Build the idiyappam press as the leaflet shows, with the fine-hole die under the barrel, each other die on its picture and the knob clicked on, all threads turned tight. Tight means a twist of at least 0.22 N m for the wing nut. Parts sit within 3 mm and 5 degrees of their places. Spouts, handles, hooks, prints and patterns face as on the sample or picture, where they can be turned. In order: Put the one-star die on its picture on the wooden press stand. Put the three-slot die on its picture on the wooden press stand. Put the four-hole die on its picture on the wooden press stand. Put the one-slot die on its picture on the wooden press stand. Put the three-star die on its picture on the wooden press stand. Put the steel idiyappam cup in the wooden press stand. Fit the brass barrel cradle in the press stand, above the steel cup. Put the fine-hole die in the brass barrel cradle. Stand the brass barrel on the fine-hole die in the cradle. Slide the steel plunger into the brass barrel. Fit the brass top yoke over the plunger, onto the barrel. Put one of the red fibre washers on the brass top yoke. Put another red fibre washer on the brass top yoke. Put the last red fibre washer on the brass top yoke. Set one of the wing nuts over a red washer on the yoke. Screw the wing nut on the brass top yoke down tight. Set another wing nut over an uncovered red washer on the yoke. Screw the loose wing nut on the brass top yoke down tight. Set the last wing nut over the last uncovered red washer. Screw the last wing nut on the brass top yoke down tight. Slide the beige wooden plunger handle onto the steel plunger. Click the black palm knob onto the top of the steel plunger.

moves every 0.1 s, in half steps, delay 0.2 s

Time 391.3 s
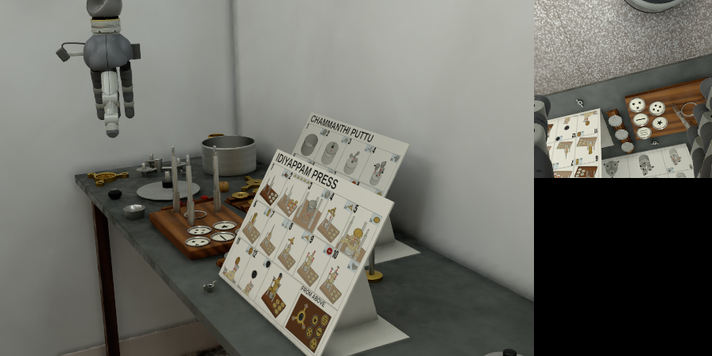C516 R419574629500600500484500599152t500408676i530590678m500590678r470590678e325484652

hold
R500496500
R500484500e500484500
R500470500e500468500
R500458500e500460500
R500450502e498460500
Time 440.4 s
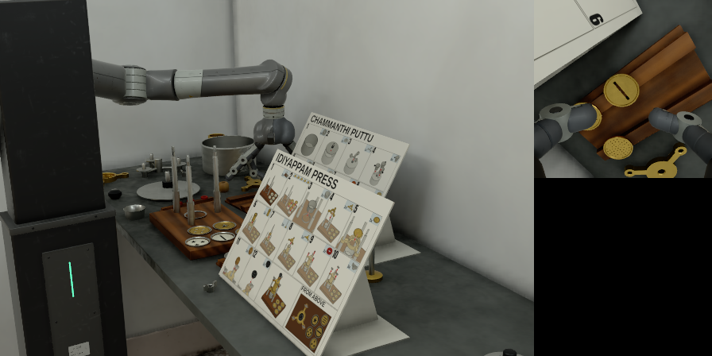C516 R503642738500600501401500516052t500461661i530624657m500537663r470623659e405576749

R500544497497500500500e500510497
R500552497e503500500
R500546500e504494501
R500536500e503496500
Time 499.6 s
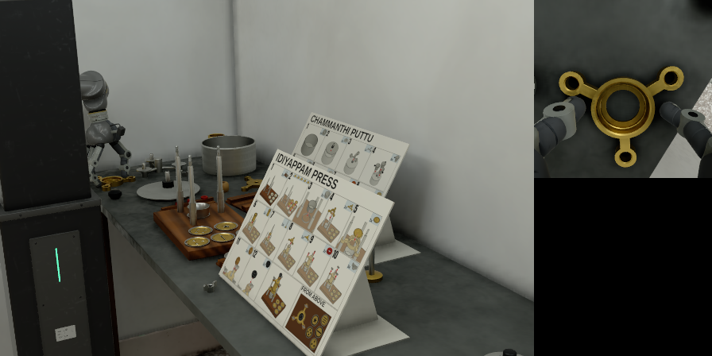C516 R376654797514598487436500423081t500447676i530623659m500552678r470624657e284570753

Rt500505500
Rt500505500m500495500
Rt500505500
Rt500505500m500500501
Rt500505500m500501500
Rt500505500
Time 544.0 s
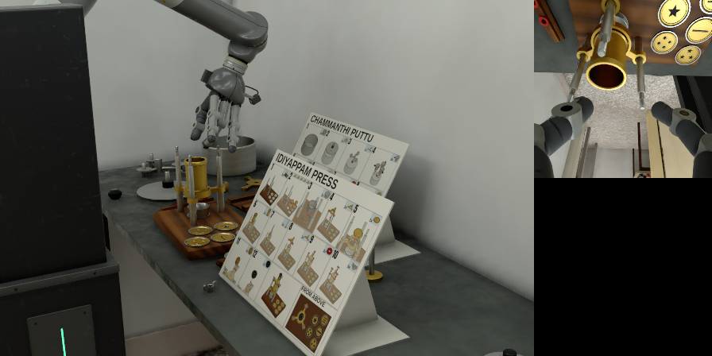C516 R463597689458589481541500409063t500455676i530621660m500542678r470625657e410494668

R588460420503498487500
R588462420503498487500
R589466418504498485500
R589472418504498485500
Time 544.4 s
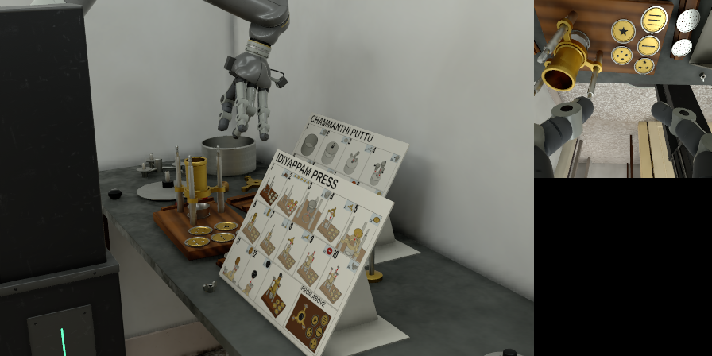C516 R483588672467593484542499409063t500455676i530621660m500542678r470625657e417488660

R591480417504498485500
R592492418504498485500
R592502418504498485500
R589514418504498485500
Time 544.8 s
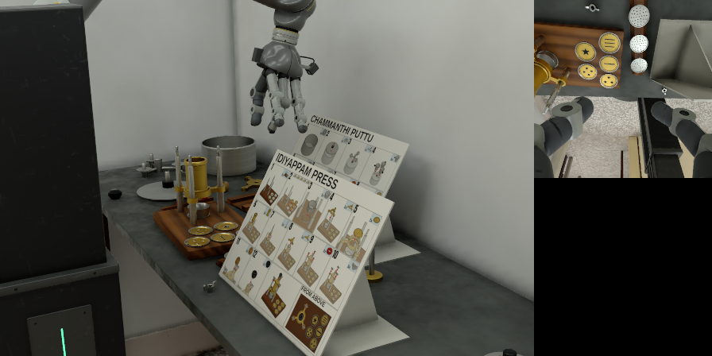C516 R503582653476596487543498410063t500455676i530621660m500542678r470625657e427487653

R589528418504498485500
R587540421504498485500
R584550424504498485500
R583556426506500484500
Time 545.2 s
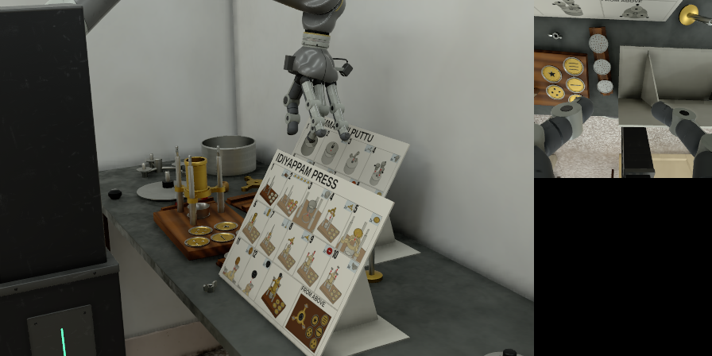C516 R526588633487599490545497411063t500455676i530621660m500542678r470625657e440492646

R580558426506500484500
R576558431504498485500
R570556438503498487500
R553544453503498490500
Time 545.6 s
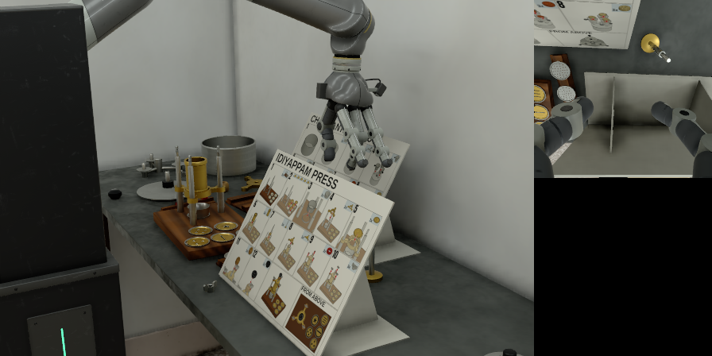C516 R541599619496600493545496411063t500455676i530621660m500542678r470625657e453501638

R534528469502500491500
R517512486
hold
R500502503
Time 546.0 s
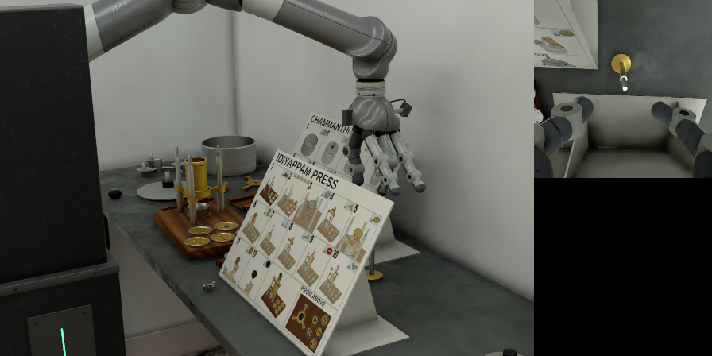C516 R552607609502600495545495411063t500455676i530621660m500542678r470625657e459507633

hold
Rt500504500i500504497m500496500
R497510500t500512500m500488500
R497524500t500512500m500488500
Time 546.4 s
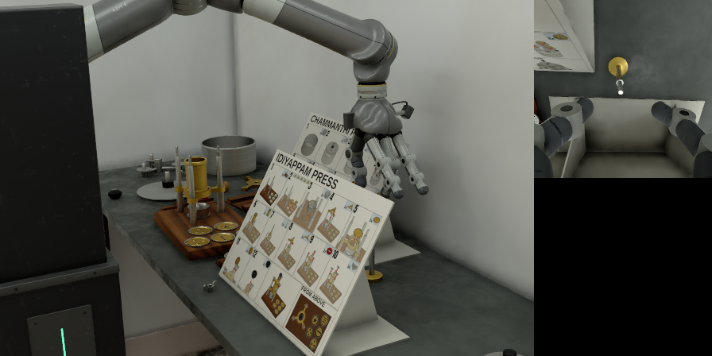C516 R552607609502600495545494411063t500456676i530622660m500542678r470625657e459507633

R500536500501500498500t500512500m500488500
R500542500t500504499i500499500m500495499r500499500
R498544499t500510497i500496504m500486496r500497503
R498542499t500503499i500501500m500497499r500500499
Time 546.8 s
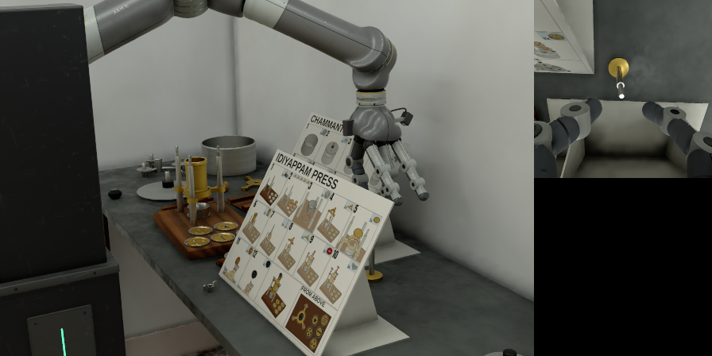C516 R552614609503600495545495411037t500468676i530624658m500528678r470624657e460509634

R500542500t500509498i500497502m500488497r500497503
R500544500t500500501i500502498m500505502r500501499
R500538500t500502500i500500499m500496500r500502498
R500530500t500497501i500503497m500507502r500504496
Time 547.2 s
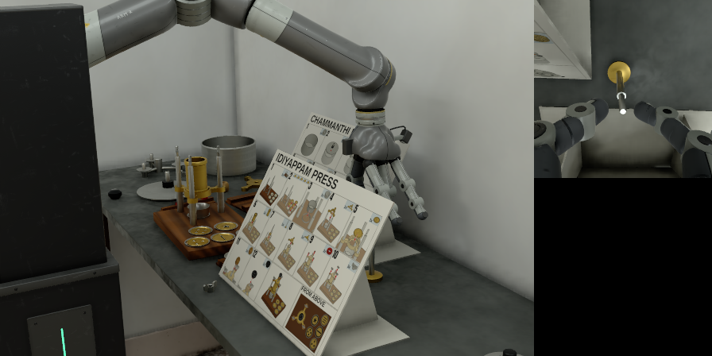C516 R552624609503600496545495411022t500474674i530619662m500519676r470621661e463514634

R500522500t500498501i500503497r500504497
R500516500i500503497r500505496
R499514502i500503497r500503497
R499512502i500503497
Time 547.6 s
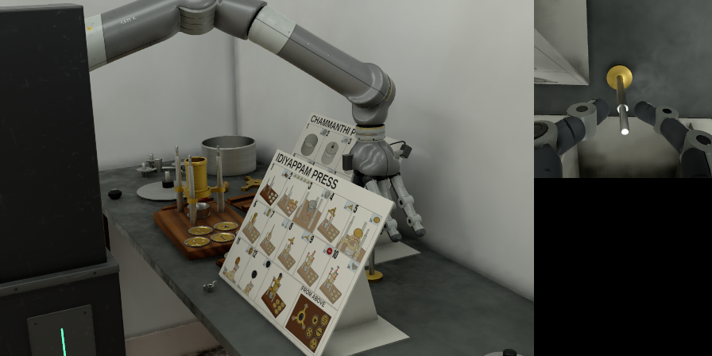C516 R552629609503600495545495411029t500472675i530618663m500525678r470623659e464517634

Rr500501499
R498502499i500505496
hold
hold
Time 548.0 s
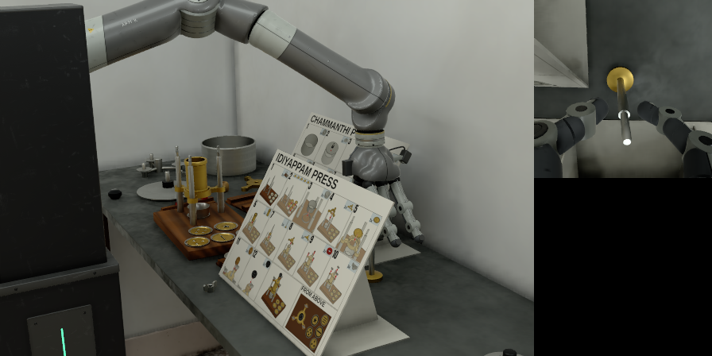C516 R552631609503600495545495411031t500472676i530616665m500526678r470622659e464518634

Rt500504500i500506494m500497500r500501499
Rm500496500r500501499
Rt500504500i500504496m500496500
Rt500504500m500496500
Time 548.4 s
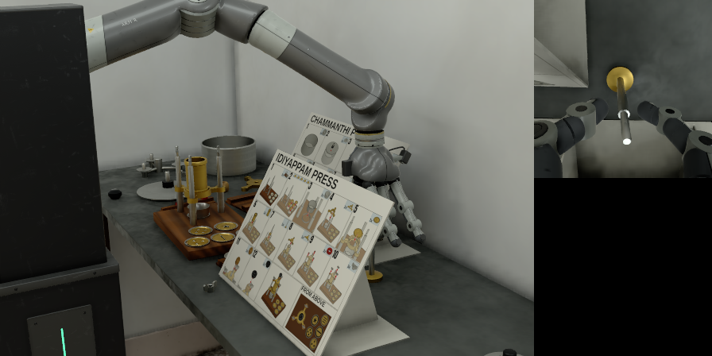C516 R552631609503600496545495411029t500473676i530620661m500525678r470623658e464518634

Rt500504500m500496500
Rt500504500m500496500
Rt500504500m500496500
Rt500504500m500496500
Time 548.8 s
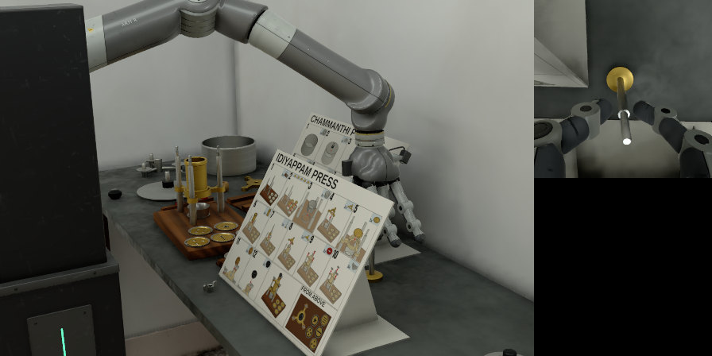C516 R552631609503600495545495411019t500478676i530620661m500520678r470623659e464518634

Rt500504500m500496500
Rt500504500m500496500
Rt500504500m500496500
Rt500499500m500499500
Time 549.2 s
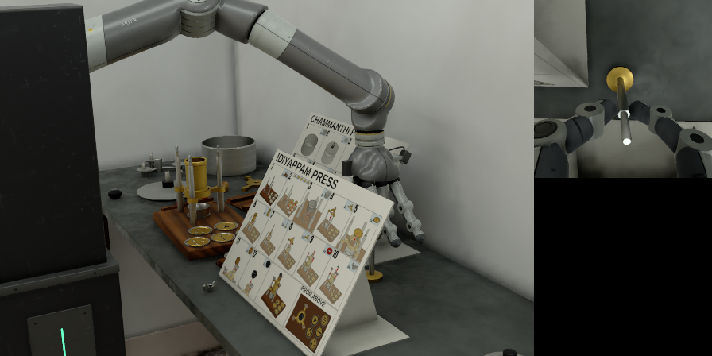C516 R552631609503600495545495411011t500482675i530620661m500516678r470623659e464518634

Rt500506498i500503497m500490496r500500499
R500500500t500513494i500499500m500479490r500497503
Rt500518492i500496503m500472486r500493505
Ri500494504m500474487r500493506
Rt500518492i500496503m500474487r500492506
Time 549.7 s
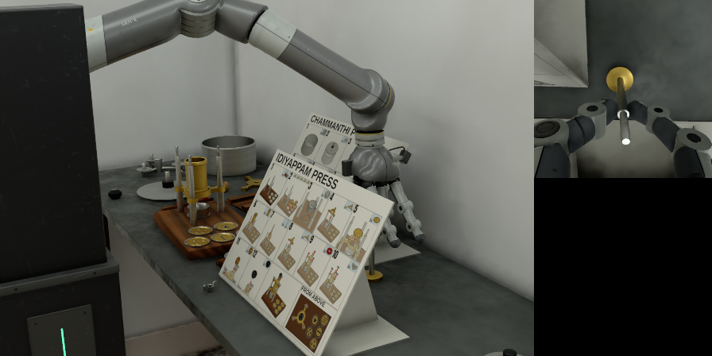C516 R552631609503600495545495411006t500484675i530617664m500513677r470619662e464518634

Ri500498502r500492505
Rr500492505
Rt500517492i500500499r500493504
Ri500499500r500492505
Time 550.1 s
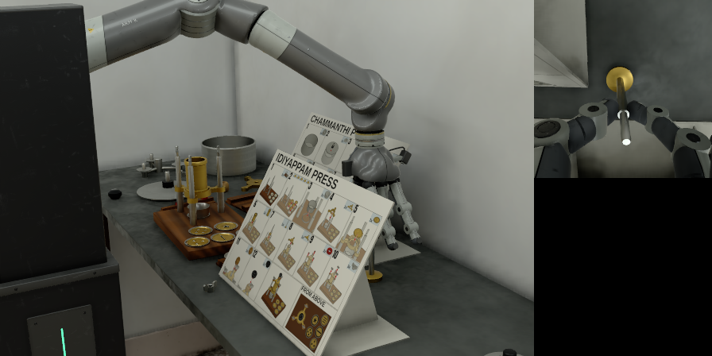C516 R552631609503600495545495411005t500484675i530609670m500513677r470608670e464518634

R500498500i500497502r500493504
Ri500493504
hold
Ri500496502r500498501
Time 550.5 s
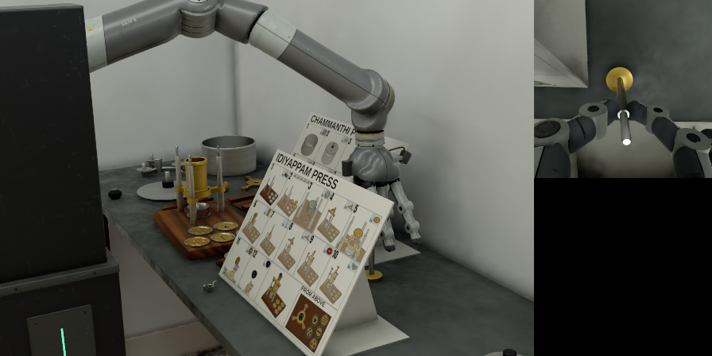C516 R552631609503600495545495411005t500484675i530606671m500513677r470600674e464518634

Ri500497501r500498501
Ri500497501r500498501
R500490500
R500476500i500496502r500498500
R498456499
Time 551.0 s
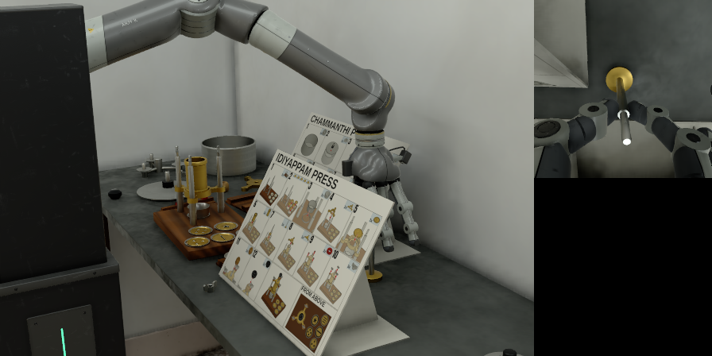C516 R552630609503600495545495411005t500484675i530598675m500513677r470598675e464518634

R498434499i500496501r500498501
R497414500e482460503
R494408500
R479412500
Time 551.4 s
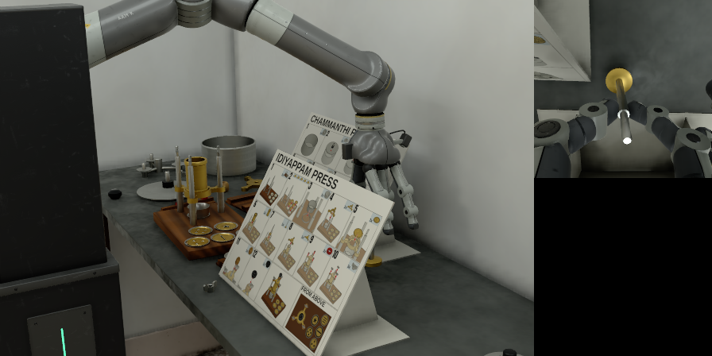C516 R552617609503600496545494411005t500484675i530594676m500513677r470596676e461511634

R453416500500502503500
R440422500
R443426499
R459434499
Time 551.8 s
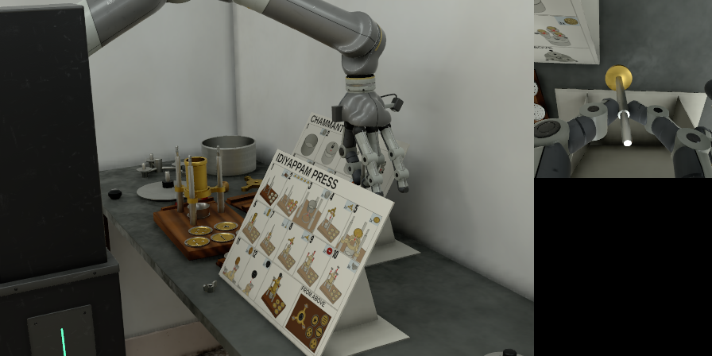C516 R542597609503600496544495411005t500484675i530594676m500513677r470595676e451497636

R482444500
R496462499499502502500
R500482500
hold
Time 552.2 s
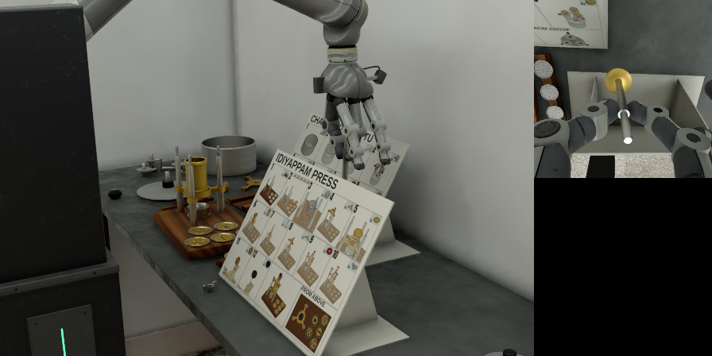C516 R538587609503600495544495410005t500484675i530594676m500513677r470595676e445488636

hold
hold
hold
hold
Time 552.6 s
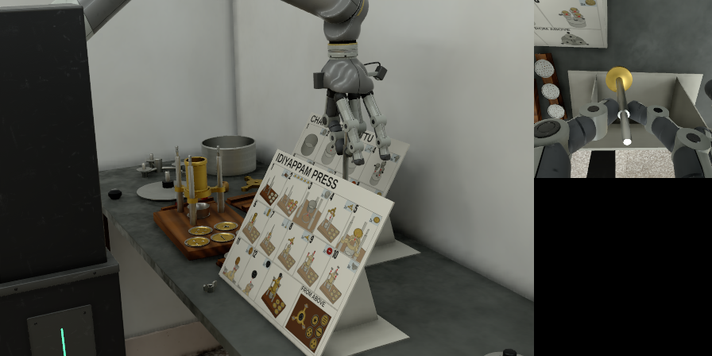C516 R538587609503600495544495410005t500484675i530594676m500513677r470595676e445489636

R500500500
hold
hold
hold
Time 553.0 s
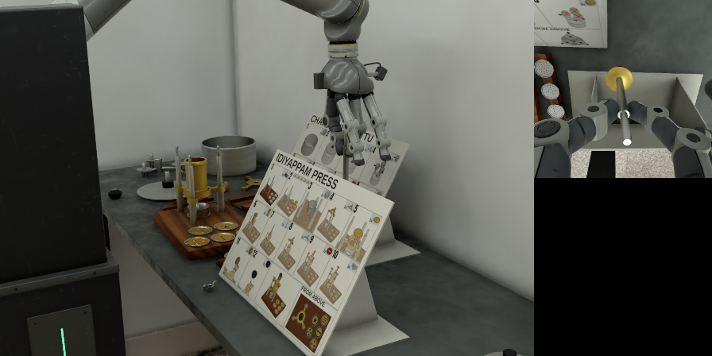C516 R538587609502600495544495410005t500484675i530594676m500513677r470595676e445489636

B502500500
B509500500
B519500500
B529500500
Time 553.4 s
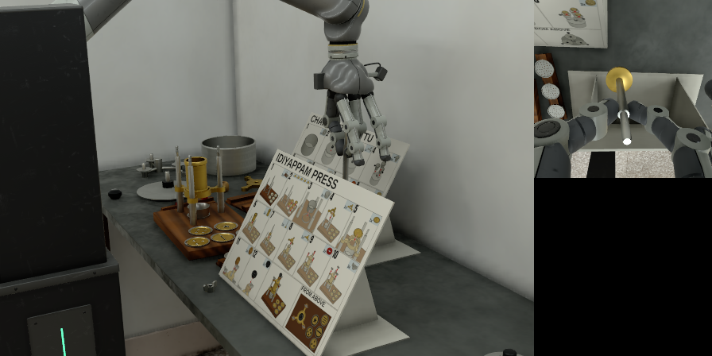C516 R537587611502600496544495410005t500484675i530594676m500513677r470595676e444489637

B537500500
B545500500
B553500500
B559500500
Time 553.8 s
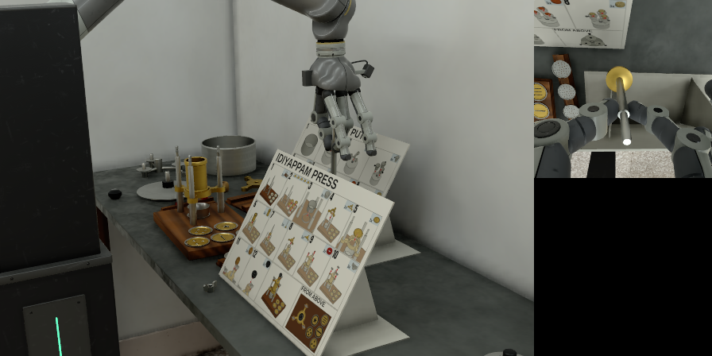C516 R531587624502600496544495410005t500484675i530594676m500513677r470595676e437489651

B563500501
B565500501
B567500500
B567500500
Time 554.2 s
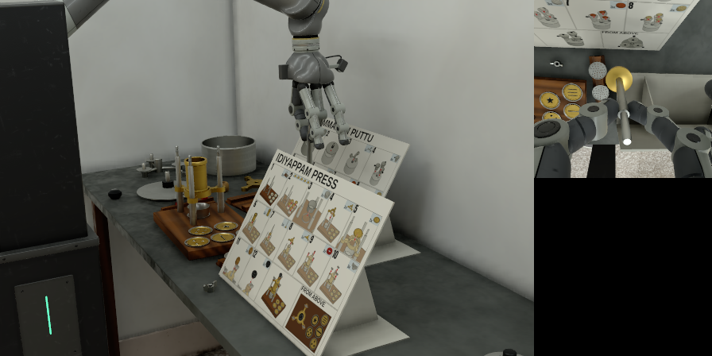C516 R517587653503600495544495410005t500484675i530594676m500513677r470595676e425489676

B566500500
B563500500
B559500500
B554500500
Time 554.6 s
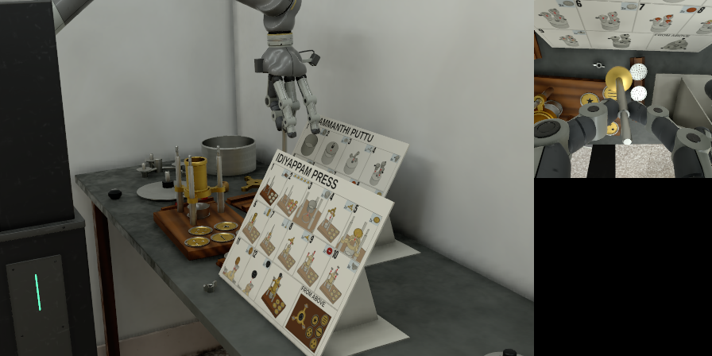C516 R505587676503600495544495410005t500484675i530594676m500513677r470595676e412489702

B547500500
B539500500
B530500500
B520500500
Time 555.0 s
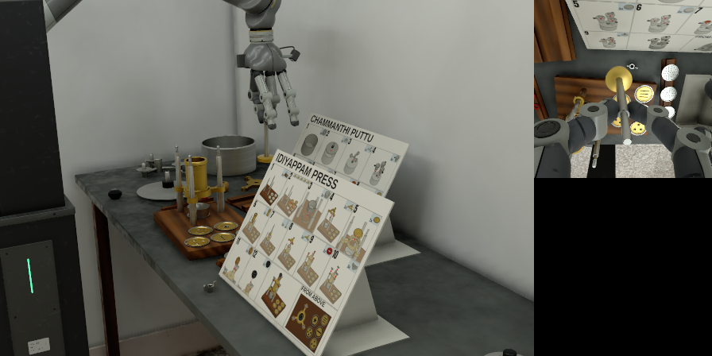C516 R496587695503600495544494410005t500484675i530594676m500513677r470595676e403489721

B511500500
hold
hold
hold
